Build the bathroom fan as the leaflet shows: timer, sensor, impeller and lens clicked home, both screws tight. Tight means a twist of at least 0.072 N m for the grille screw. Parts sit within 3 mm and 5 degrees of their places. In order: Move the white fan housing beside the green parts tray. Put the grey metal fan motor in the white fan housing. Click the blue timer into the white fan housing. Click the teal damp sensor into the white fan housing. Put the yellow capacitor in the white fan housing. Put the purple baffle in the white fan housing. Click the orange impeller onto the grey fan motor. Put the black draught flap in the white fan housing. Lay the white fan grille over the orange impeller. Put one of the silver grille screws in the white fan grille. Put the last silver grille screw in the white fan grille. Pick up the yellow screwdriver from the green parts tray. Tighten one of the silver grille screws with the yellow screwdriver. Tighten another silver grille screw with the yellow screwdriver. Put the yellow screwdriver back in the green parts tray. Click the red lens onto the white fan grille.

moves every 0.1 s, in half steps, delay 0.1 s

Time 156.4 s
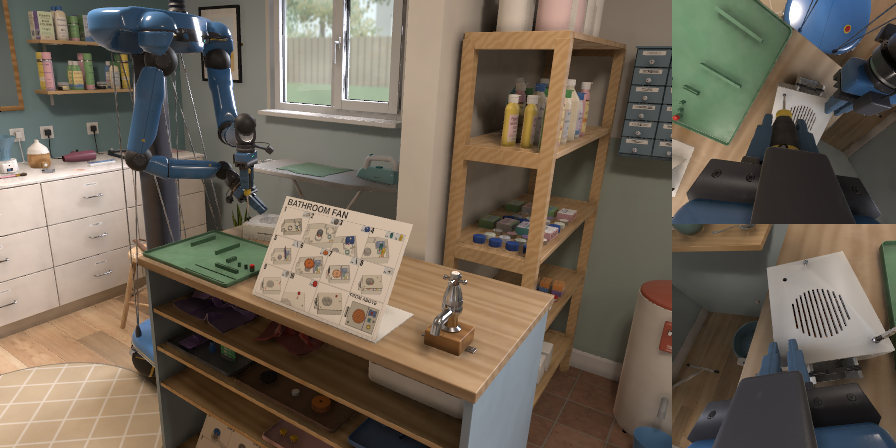C517 R431642741572566478470500405014e319587721 L421611712500600500523500597032e391571783

L499494497500482500500
L497496501498470499500
L499498502498440499500
L504500501499410502500
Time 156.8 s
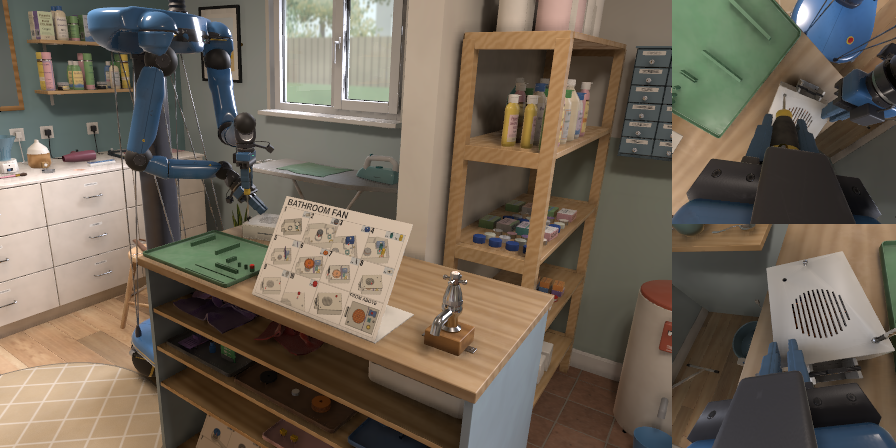C517 R431642741572566478470500405014e319587721 L420610712501600500495500600032e391571784

L502500501499398502500
L500500500500394500500
L501500498502394501500
L501498498502394501500
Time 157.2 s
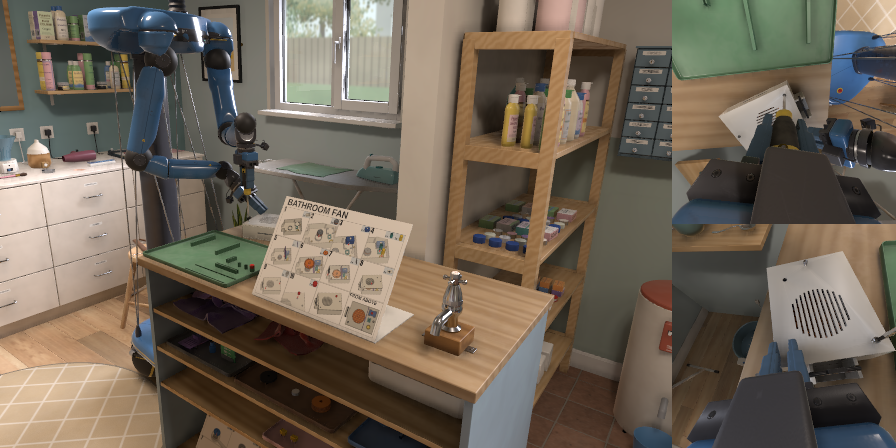C517 R432642741572566478470500405014e319587721 L420610712500600500425500567032e391571784

L500498500500394500500
L500500500500394500500
L500500500500394500500
L500500500500394500500
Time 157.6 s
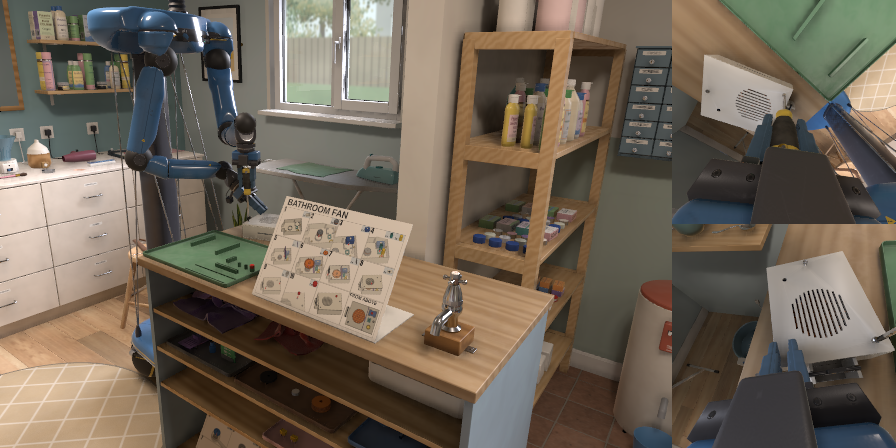C517 R431642741572566478470500405014e319587721 L420610712500600500400500492032e391571784

L500500500500394500500
L500500500500394500500
L501498498500394500500
L501498498500394500500
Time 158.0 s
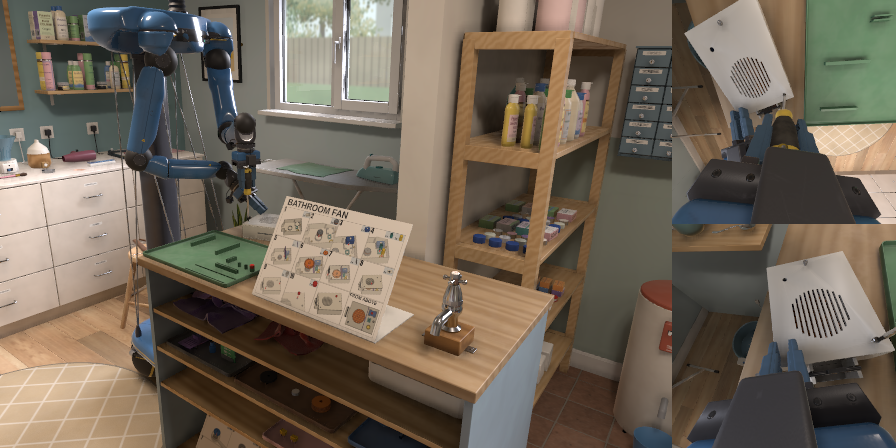C517 R431642741572566478470500405014e319587721 L420610712500600500437501422032e391571783

L499500502498392499500
L499500502498392499500
L502500501499394502500
L503500499499394502500
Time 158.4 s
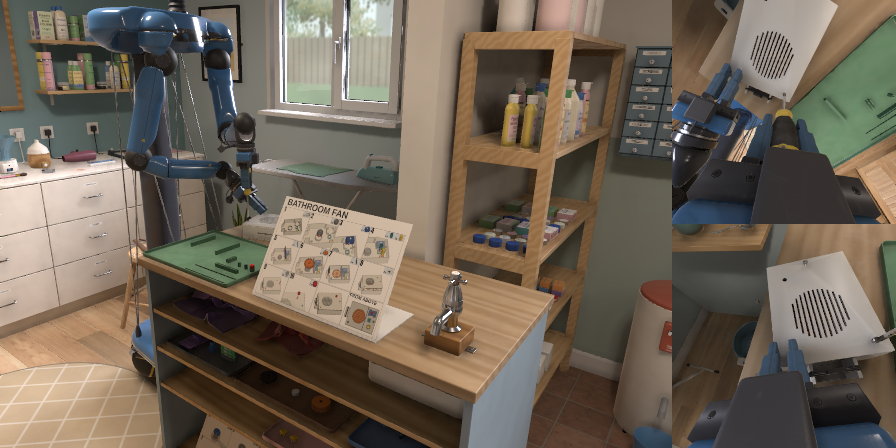C517 R431642741572566478470500405014e319587721 L420610712500600500514500401032e391571784

L501500498500394500500
L501500498500394500500
L501500498500394500500
L501500498500394500500
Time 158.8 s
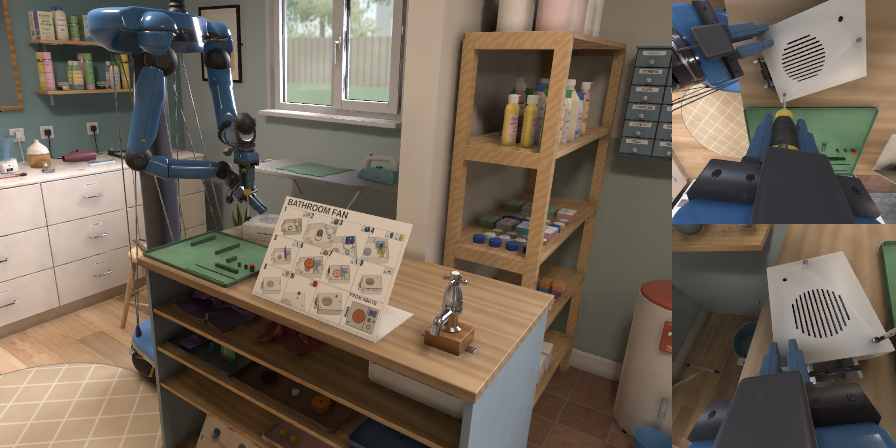C517 R431642741572566478470500405014e319587721 L420610712500600500582500442032e391571784

L501498498500394500500
L500500500498402499500
L499504502498438499500
L500510500500486500500
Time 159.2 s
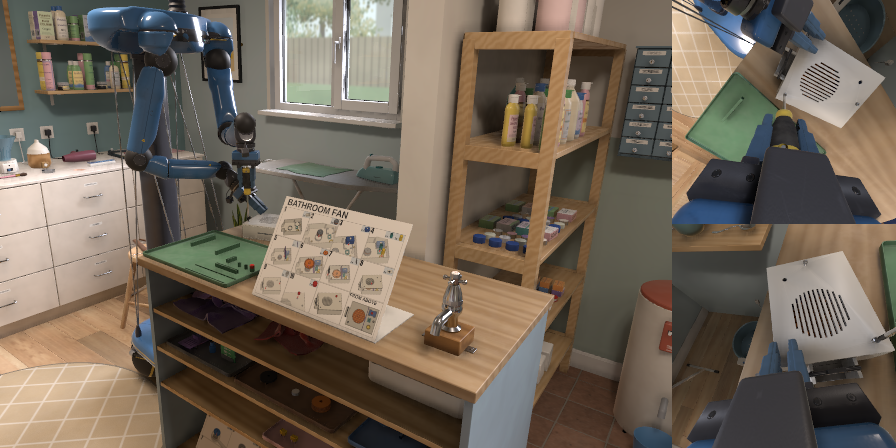C517 R431642741572566478470500405014e319587721 L420611712501600500600499505032e391571784

L503508499501544503500
L500508500499588502500
L500508500499606502500
L498506499500610500500
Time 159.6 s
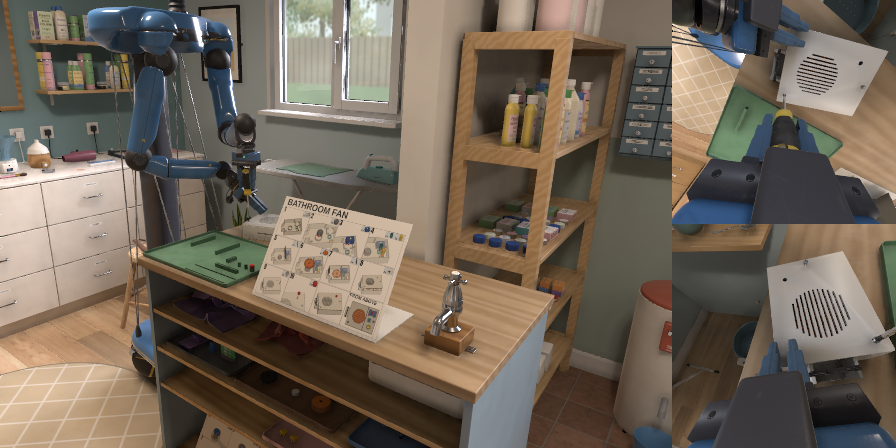C517 R431642741572566478470500405014e319587721 L420611712501600500589499454032e391571784

L502506501499612502500
L502506501499612502500
L499504502500612500500
L500504500500612500500
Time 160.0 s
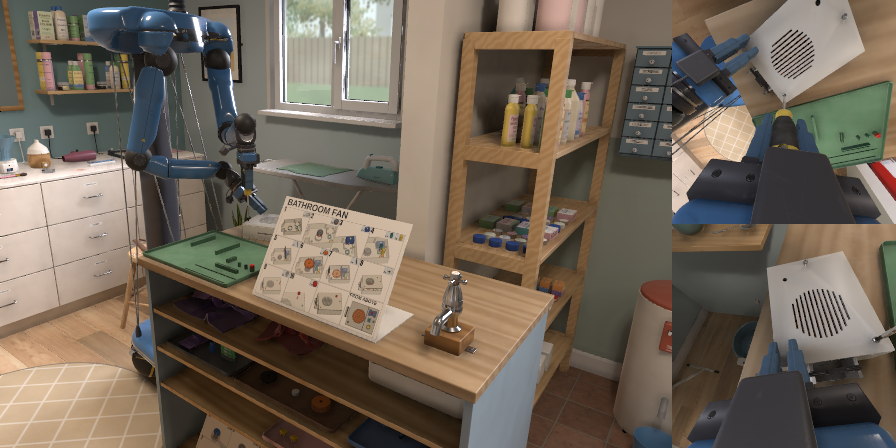C517 R431642741572566478470500405014e319587721 L420611712501600499525499403032e391572784

L501504498502612501500
L501504498502612501500
L499504497502612501500
L502504501499610502500
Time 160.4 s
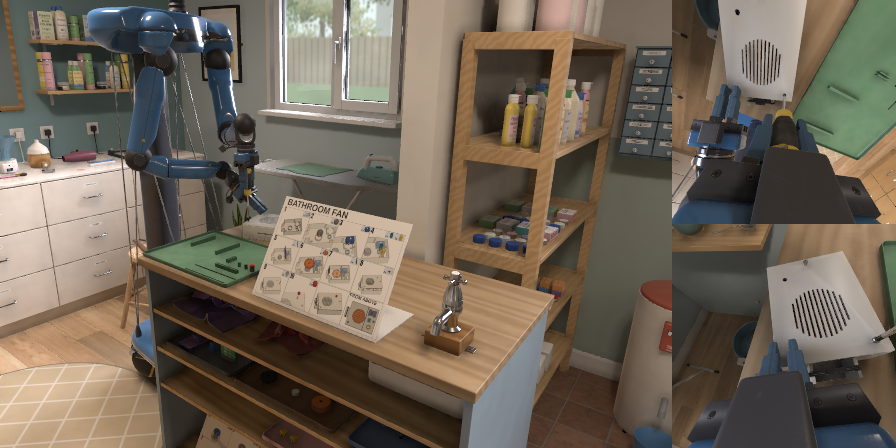C517 R431642741572566478470500405014e319587721 L420611712501600500445501417032e391571784

L502504501499612502500
L502504501499612502500
L500504500500612500500
L500504500500612500500
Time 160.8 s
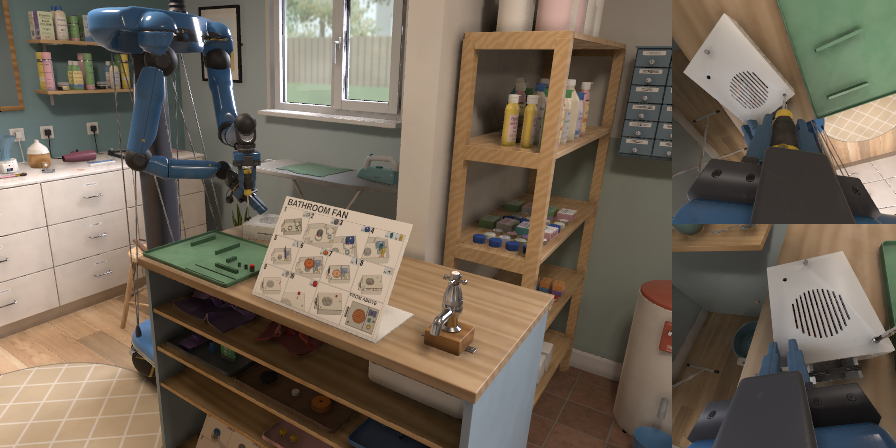C517 R431642741572566478470500405014e319587721 L420611712500600499401500485032e391572784

L501504496502612501500
L501504496502610501500
L500504500500610500500
L498504499500612500500
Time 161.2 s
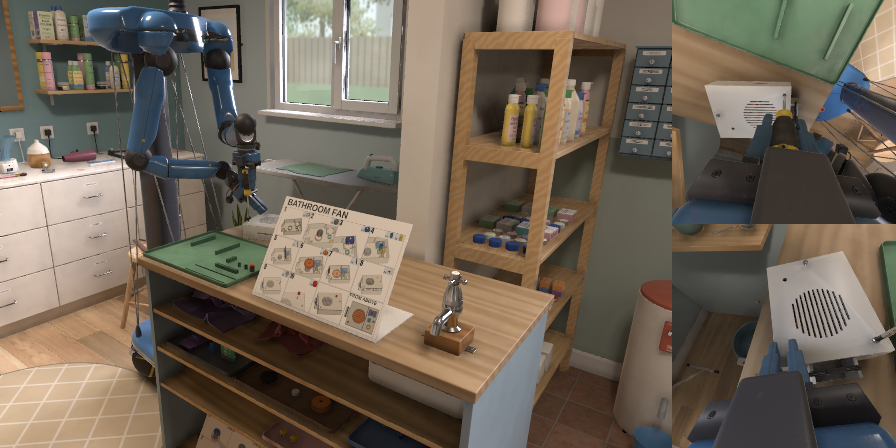C517 R431642741572566478470500405014e319587721 L420611712501600500423500563032e391571784

L503504499499612502500
L502504501499612502500
L500504500500612500500
L501504498500604500500
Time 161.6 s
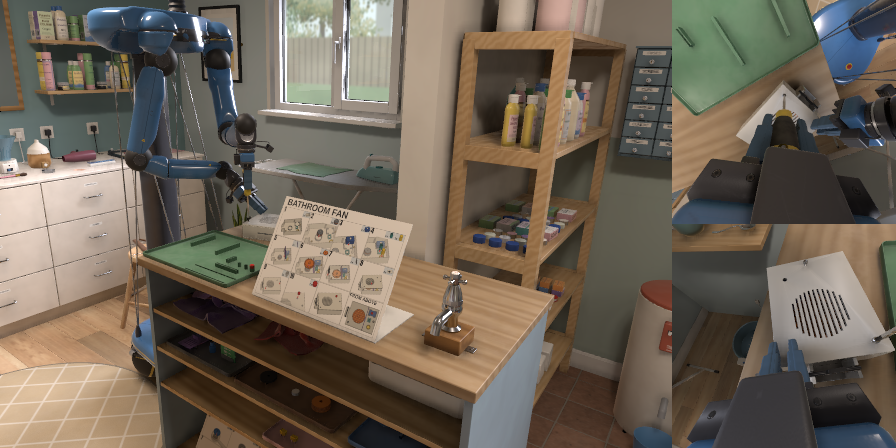C517 R431642741572566478470500405014e319587721 L420611712501600500496500600032e391571784

L501504498500564500500
L499504497500524500500
hold
hold
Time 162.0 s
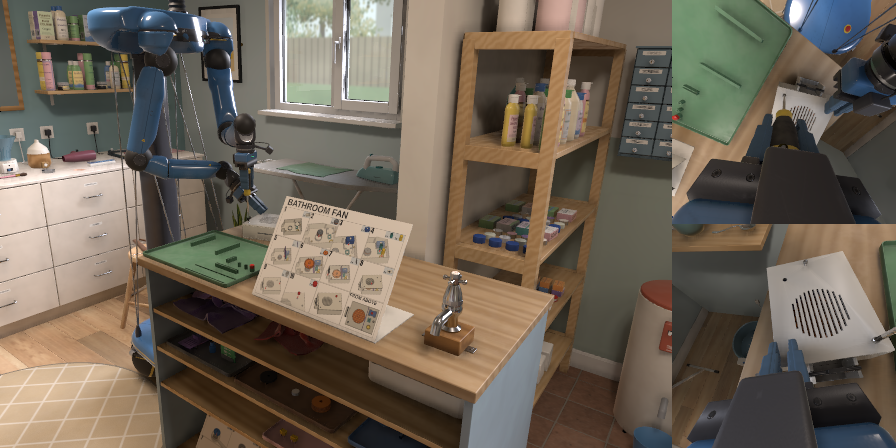C517 R431642741572566478470500405014e319587721 L420611712501600500524499597032e391571783

L503500499499496502500
L503496499499490502500
L503494499499484502500
L501496498500472500500
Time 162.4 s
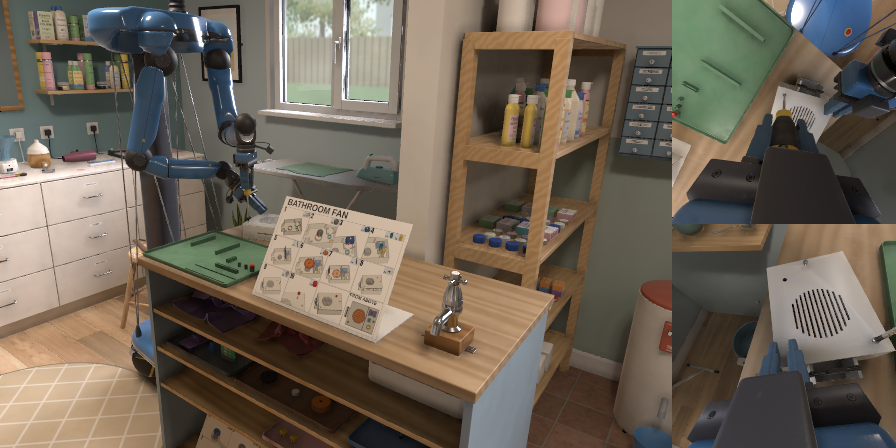C517 R432642741572566478470500405014e319587721 L421611712500600500517500599032e391571783

L499498502498440499500
L500500500500410500500
L499500502500396500500
L502500501500394500500
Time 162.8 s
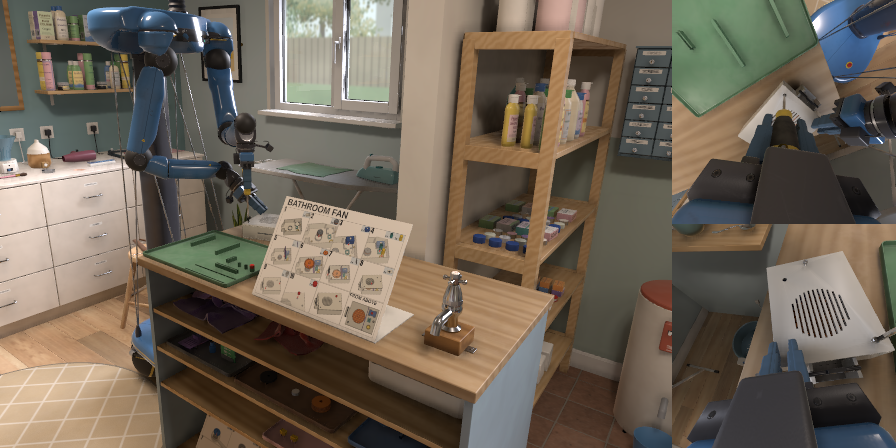C517 R431642741572566478470500405014e319587721 L420610712500600500458500591032e391571784

L504500501499394502500
L502500501499394502500
L499500502500394500500
L499500502500394500500
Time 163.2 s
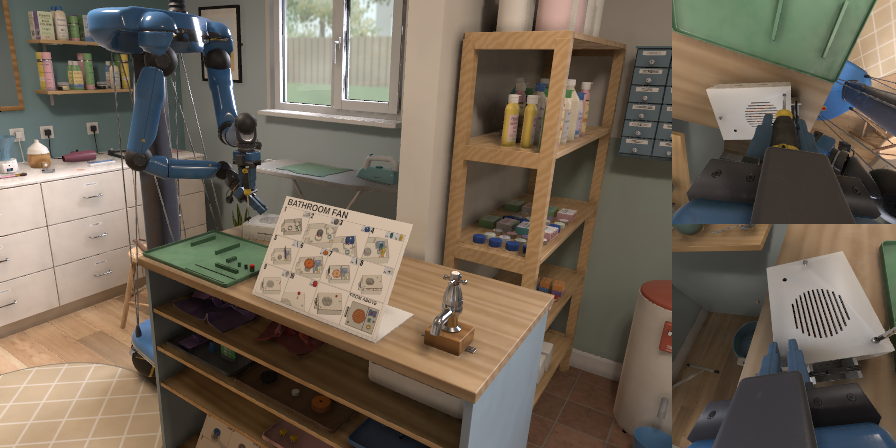C517 R431642741572566478470500405014e319587721 L421611712500600500405500532032e391571784

L498498499500394500500
L498500499500394500500
L502500501499394502500
L502500501499394502500
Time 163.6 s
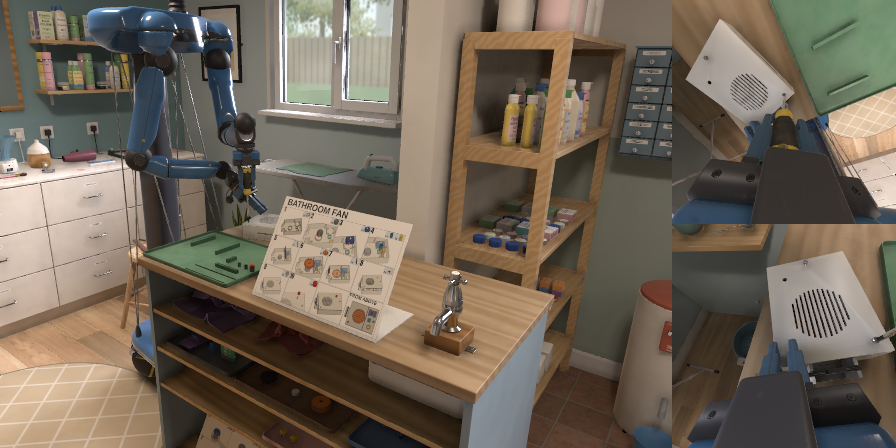C517 R431642741572566478470500405014e319587721 L420611712500600500412500453032e391572784

L498500499500392500500
L498500499500392500500
L501500498500394500500
L503500499499394502500
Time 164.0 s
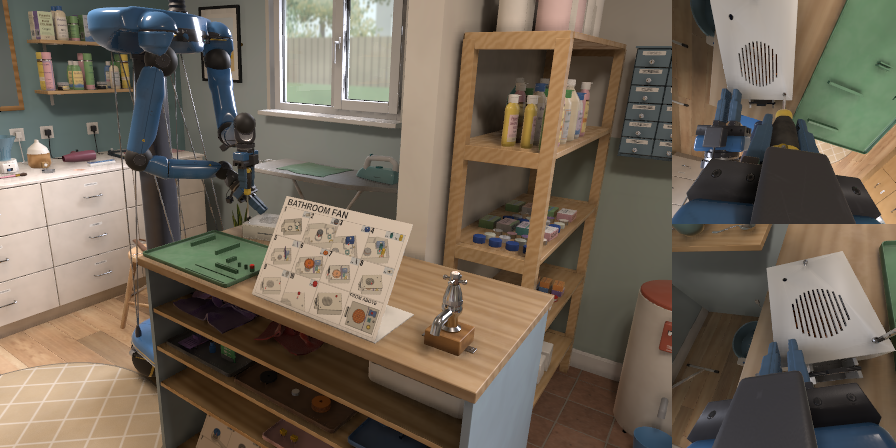C517 R431642741572566478470500405014e319587721 L420611712501600500474500404032e391571784

L503498499499394502500
L501498498500394500500
L500500500500394500500
L501500498500394500500
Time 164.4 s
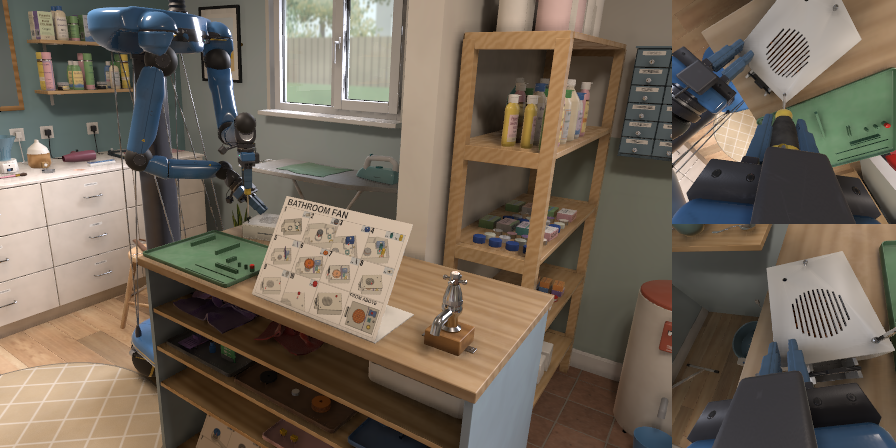C517 R431642741572566478470500405014e319587721 L420610712500600500552500414032e391571784

L501500498500394500500
L501500498500394500500
L501500498500394500500
L501500498500400500500
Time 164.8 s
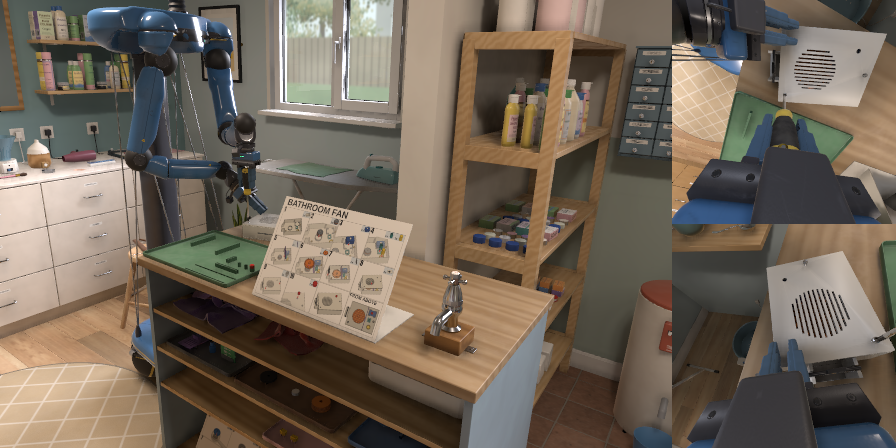C517 R431642741572566478470500405014e319587721 L420611712500600500598500479032e391571783

L499504502498438499500
L499508502498486499500
L502508501499544502500
L501508498501588503500
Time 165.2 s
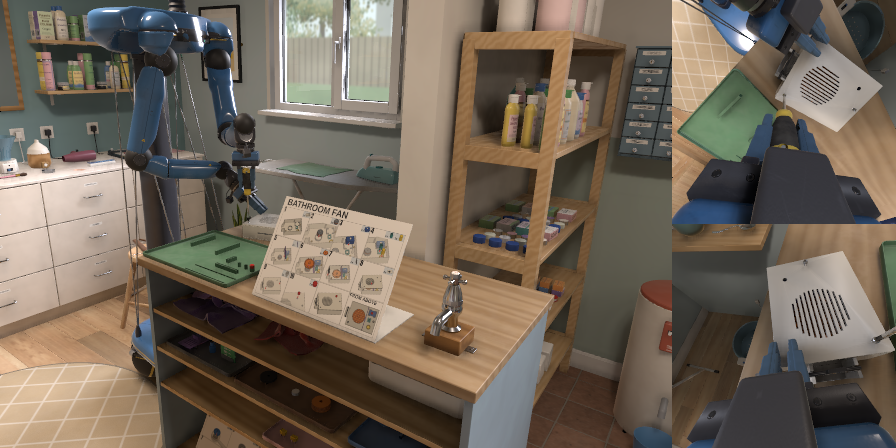C517 R431642741572566478470500405014e319587721 L420611712501600500600499492032e391571784

L499506497502606501500
L498506499500612500500
L499506502499612502500
L501504503499612502500
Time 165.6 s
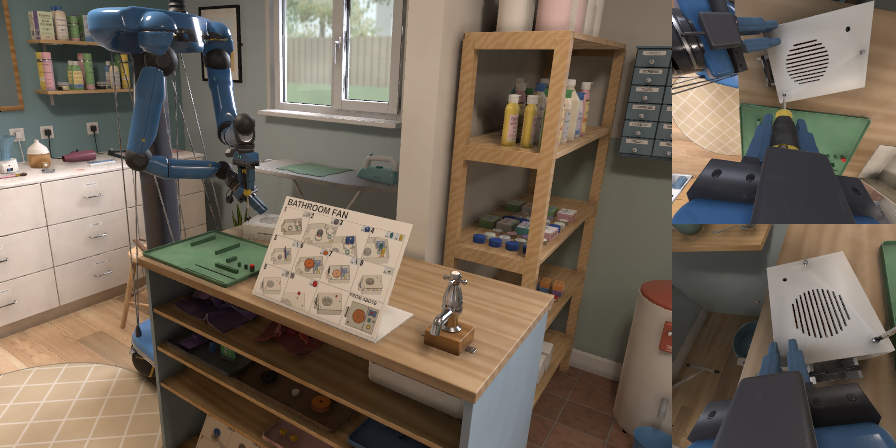C517 R431642741572566478470500405014e319587721 L420611712501600500562499421032e391571784

L503504499501612503500
L503504499501610503500
L499504502500610500500
L500504500500612500500
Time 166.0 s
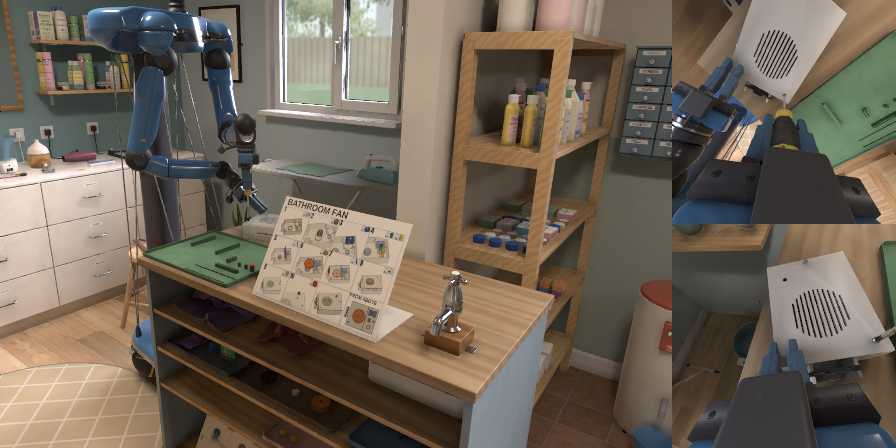C517 R431642741572566478470500405014e319587721 L420611712501600499484500401032e391572784

L501504498502612501500
L503504499501612503500
L502504501499612502500
L500504500500612500500
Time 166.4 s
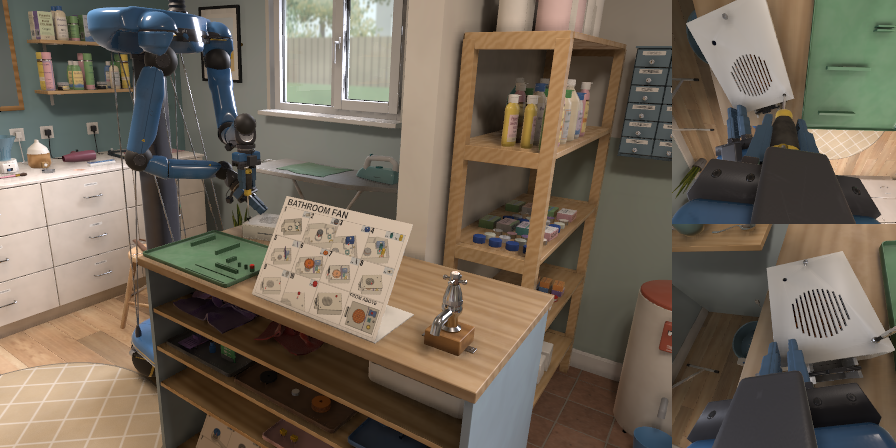C517 R431642741572566478470500405014e319587721 L420611712500600500415500447032e391571784

L500504500500610500500
L500504500500612500500
L500504500500612500500
L501504498502612501500
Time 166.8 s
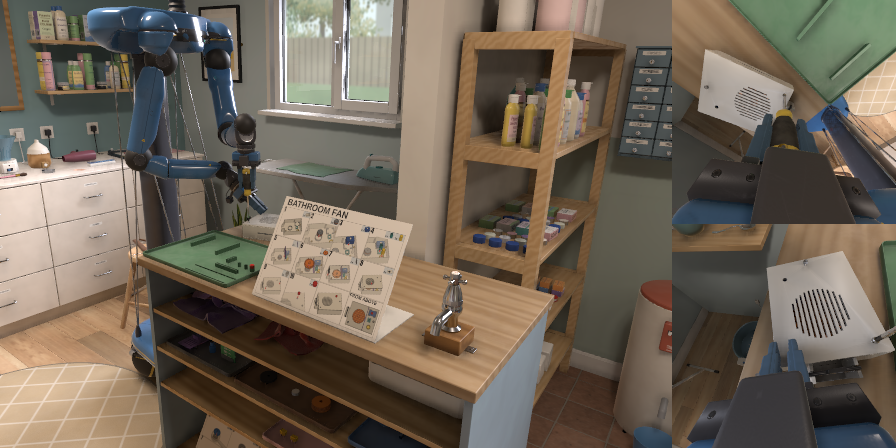C517 R431642741572566478470500405014e319587721 L420611712501600499404501527032e391572784

L501504498502612501500
L500504500500610500500
L502504501499610502500
L502504501499612502500
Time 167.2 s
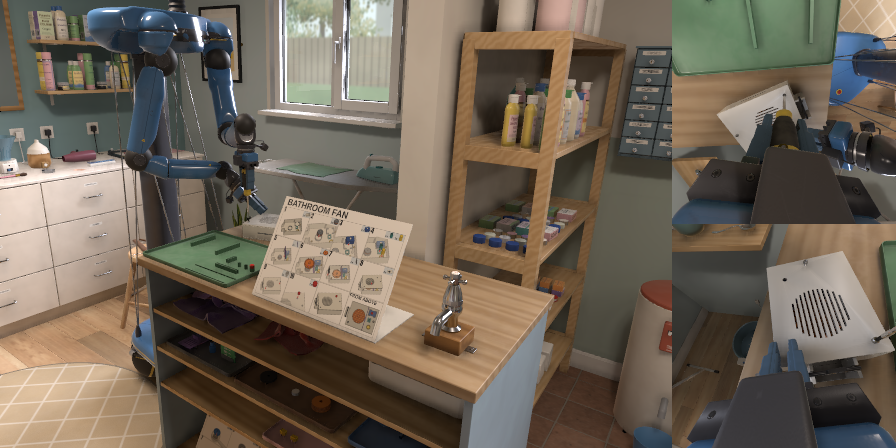C517 R431642741572566478470500405014e319587721 L421611712501600500455501589032e391571784

L500504500500612500500
L501504498500604500500
L500504496502566501500
L498504499500524500500
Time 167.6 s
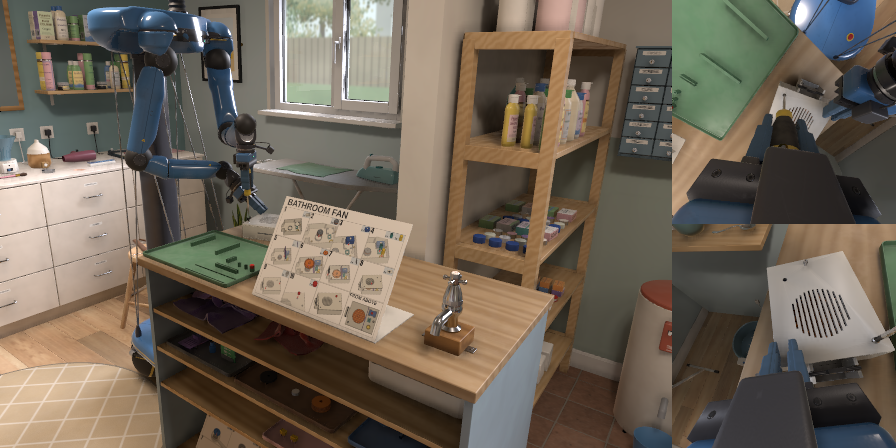C517 R431642741572566478470500405014e319587721 L421611712500600500522500598032e391571784

hold
hold
L502500501499496502500
L503496497501492503500
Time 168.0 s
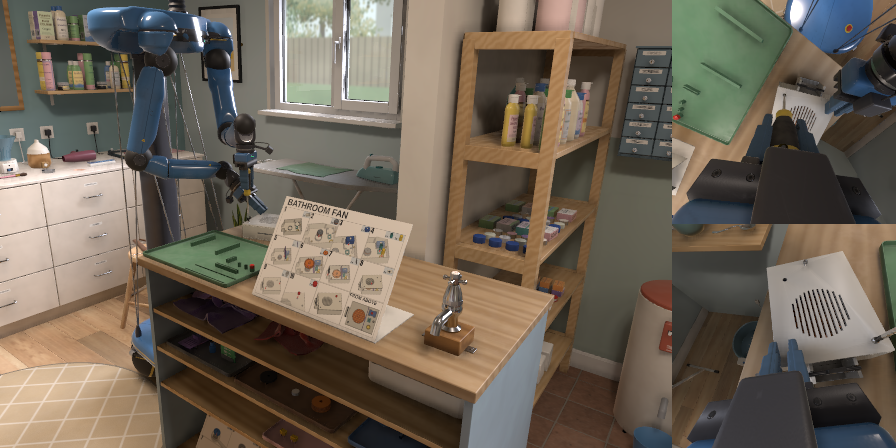C517 R431642741572566478470500405014e319587721 L420611712501600499523500597032e391572784

L503494497501484503500
L500496500500472500500
L500500500500440500500
L499500502500410500500
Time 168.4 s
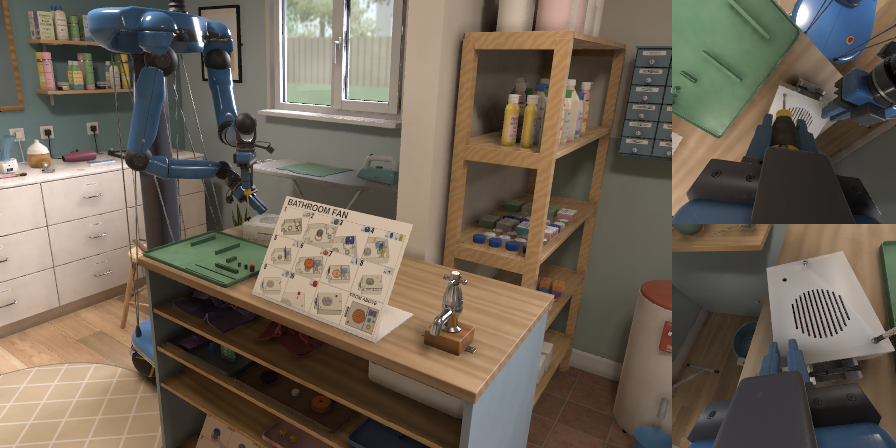C517 R431642741572566478470500405014e319587721 L420611712500600500496500600032e391571784

L500498500500396500500
L500500500500394500500
L500500500500394500500
L500500500500394500500
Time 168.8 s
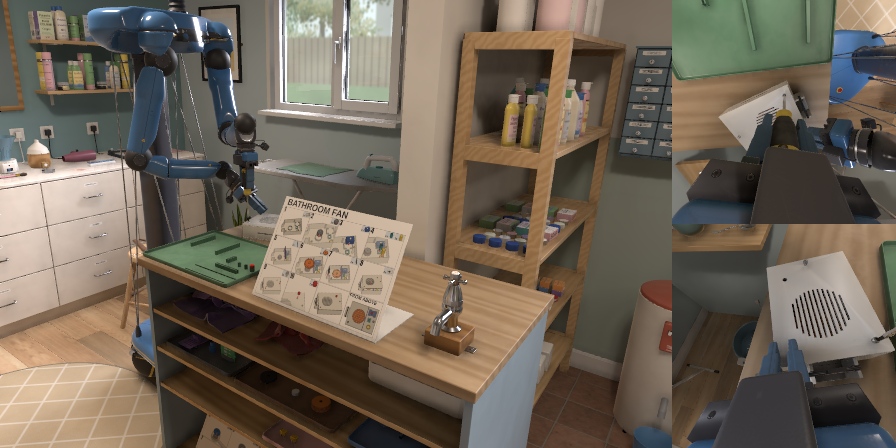C517 R431642741572566478470500405014e319587721 L420611712500600500426500567032e391571784

L500500500500394500500
L503500503499394502500
L504500501499394502500
L500500500500394500500
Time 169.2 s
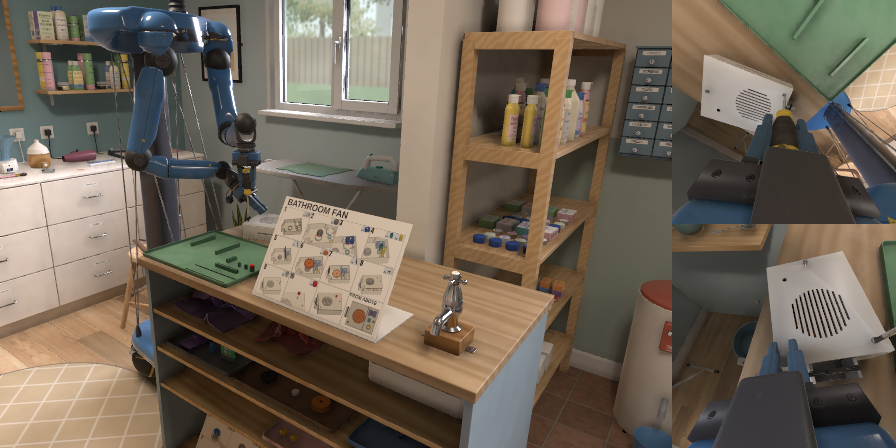C517 R431642741572566478470500405014e319587721 L421611712500600500400500492032e391571784

L498498499500394500500
L498498499500392500500
L498500499500392500500
L502500501499394502500
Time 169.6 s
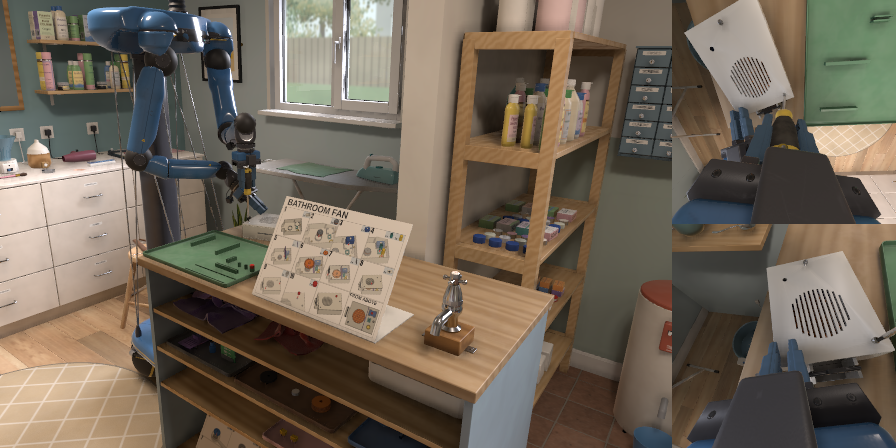C517 R431642741572566478470500405014e319587721 L420611712501600500438500422032e391571784

L503500499499394502500
L501500498500394500500
L500500500500394500500
L501500498500394500500
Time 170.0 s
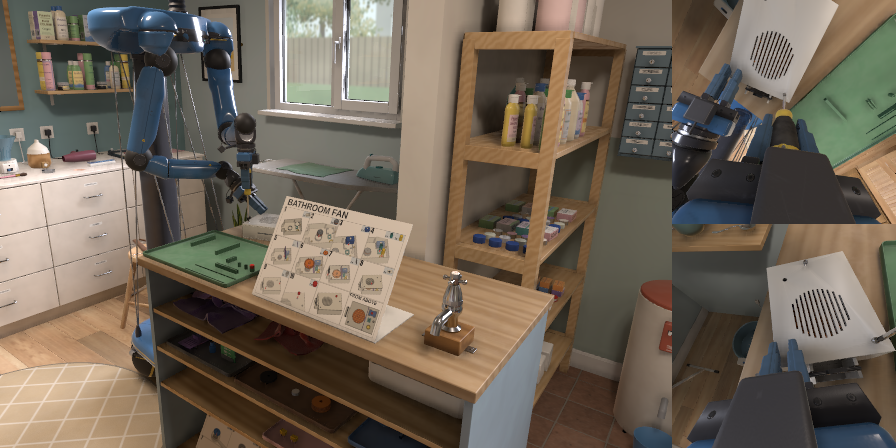C517 R432642741572566478470500405014e319587721 L420611712500600500514500401032e391571784

L501500498500394500500
L501498498500394500500
L501498498500394500500
L501500498500394500500
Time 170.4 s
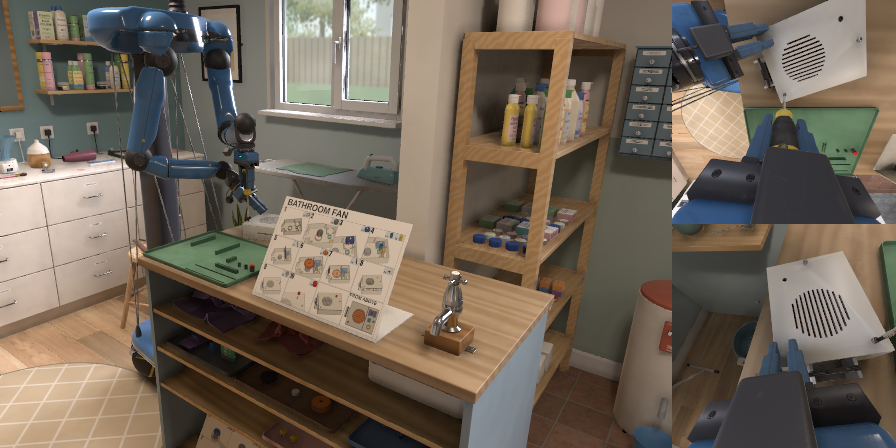C517 R431642741572566478470500405014e319587721 L420611712500600500581500442032e391571784

L500500500500392500500
L502500501500400500500
L503506499500440500500
L503510499500486500500
